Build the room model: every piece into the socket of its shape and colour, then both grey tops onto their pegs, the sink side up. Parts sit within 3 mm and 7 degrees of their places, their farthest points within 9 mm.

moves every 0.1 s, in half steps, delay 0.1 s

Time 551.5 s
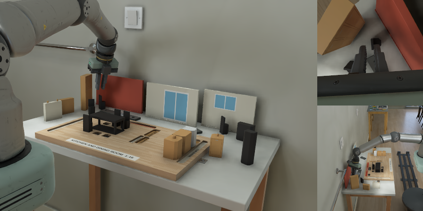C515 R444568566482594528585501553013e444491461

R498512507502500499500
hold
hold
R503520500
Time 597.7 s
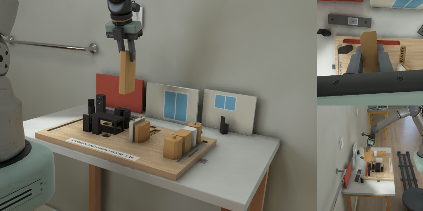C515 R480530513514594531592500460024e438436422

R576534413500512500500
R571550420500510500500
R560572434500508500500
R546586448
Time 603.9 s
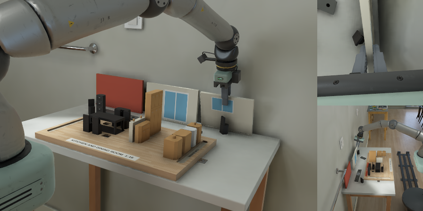C515 R564563509514596524548472583010e496484431

hold
R499502498
hold
hold
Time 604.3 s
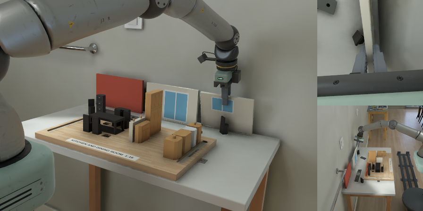C515 R564563509514596524548472583010e496484431

hold
hold
R500472500
R500438500
R500402503
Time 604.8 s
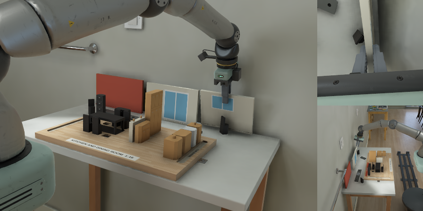C515 R564559509514596523548473583010e496483431

R500384500501506502500
R497378497501524507500
R494384489500542513500
R480410465500554516500
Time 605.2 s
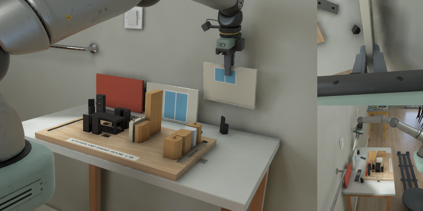C515 R563534508513597522559475577010e494478430

R462436436500560516500
R451458414498568517500
R444484404497574518500
R442500398497578518500
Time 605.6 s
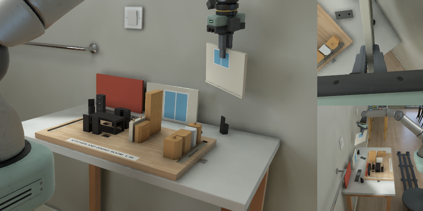C515 R555522494509598516591485539010e486460423

R437506396495580517500
R440520397494578515500
R440532399493572513500
R445550406493562511500
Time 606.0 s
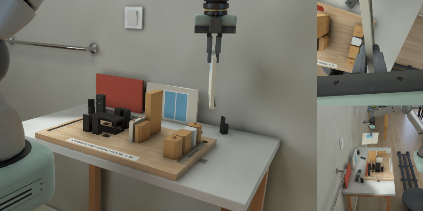C515 R541525471505600508598497480010e473441412

R452570418493550508500
R465590441495530504500
R478602466e509514518
R489594483
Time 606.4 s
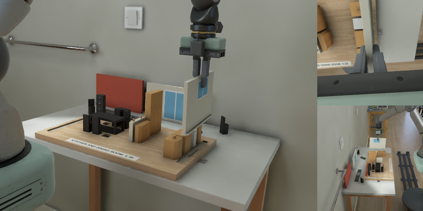C515 R532542455502600504587500451010e467436407

R496570495
R500538497
hold
R500500500
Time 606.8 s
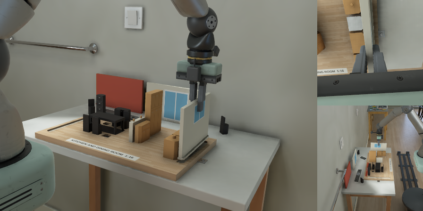C515 R531555453502600504587500451010e471440412

hold
hold
R498502501
R498506501500502500500
R500510500
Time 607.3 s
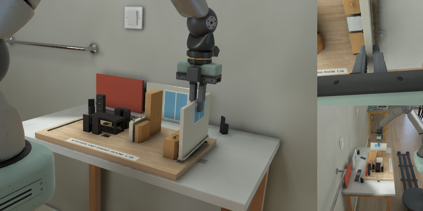C515 R531555454502600504587500451010e471440412

R500512500
R497510497498500501500
R497504493
R499504496497500503500
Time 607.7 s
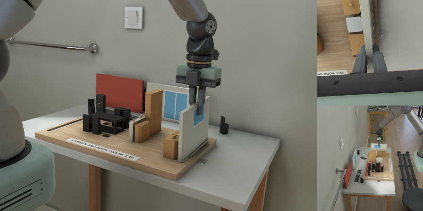C515 R531558453502600503587500451010e472441413

R504506505494500505500
R502506506
hold
R500500500500500500500
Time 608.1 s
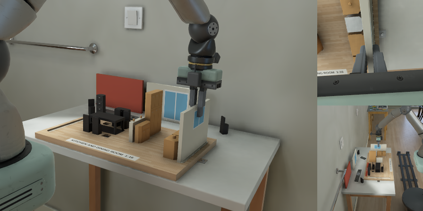C515 R531559454500600500587500451010e473443414

hold
R500500500500500500510
R500500500500500500508
hold
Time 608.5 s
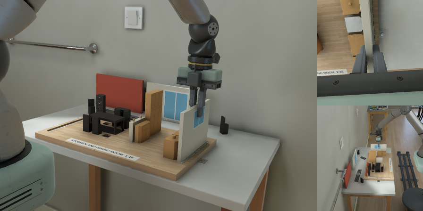C515 R531559454500600500587500451011e473443415

hold
hold
hold
R500470500
R502438506500498500500
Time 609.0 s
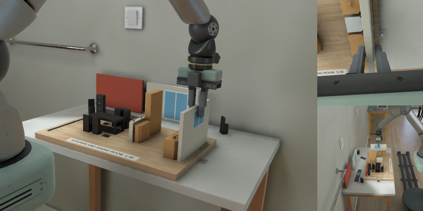C515 R531559454499600500587500451018e474443415

R514416524503492500500
R529414549507482502500
R544436577512470503500
R556466596517462502500
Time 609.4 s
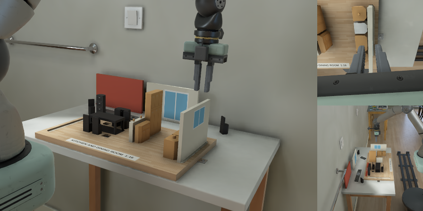C515 R536541462499600504592503460018e471440411

R562494606520458502500
R562506609523454500500
R561518608524452498500
R560532603525454496503
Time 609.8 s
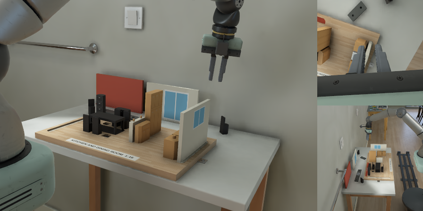C515 R549539485494598517600507493018e485453417

R555558594523458494500
R545580579521464494500
R532600559516476495500
R519610536510486497500
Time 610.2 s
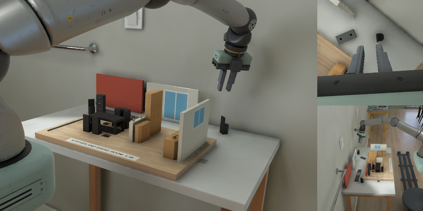C515 R560552504491595530597502524021e498479425

R509594518
R506566508502498499500
R503532503
hold
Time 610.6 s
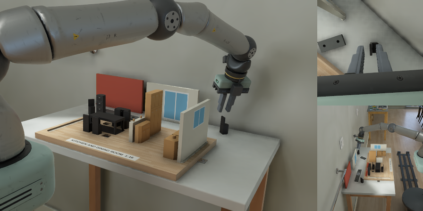C515 R562570507490594533596500528021e502496429

R499502498
hold
R500500500
R500502500500502500500
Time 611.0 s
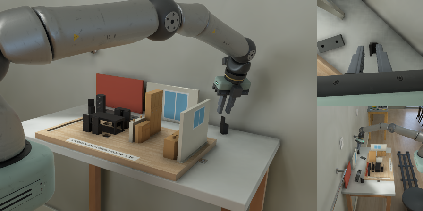C515 R562570507490594533596500528021e502496429

R500520500500506500500
R500536500500508500500
R500544500500506500500
R500536500
